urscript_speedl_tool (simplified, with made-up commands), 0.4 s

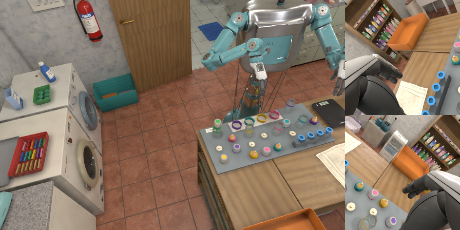R 389 841 871, 0 100 0, 14 0 -99, 96, tips 15 -12 123, 21 106 124, 4 106 125. L 770 841 837, 0 100 0, 27 0 96, 96, tips 15 12 123, 21 -106 124, 4 -106 125. Base. Camera 2063, -7 76 64, 100 9 0

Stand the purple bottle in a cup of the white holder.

right: speedl(in_tool([0.000, 0.002, 0.035, 0.00, 0.00, 0.00]), a=5)
right: rq_move(0)
right: set_thumb([0.000, 0.000, 0.000])
right: set_index([0.000, 0.000, 0.000])
right: set_middle([0.000, 0.000, 0.000])
left: speedl(in_tool([-0.001, -0.002, 0.037, 0.00, 0.00, 0.00]), a=5)
left: rq_move(0)
left: set_thumb([0.000, 0.000, 0.000])
left: set_index([0.000, 0.000, 0.000])
left: set_middle([0.000, 0.000, 0.000])
set_base([0.000, 0.000, 0.000])
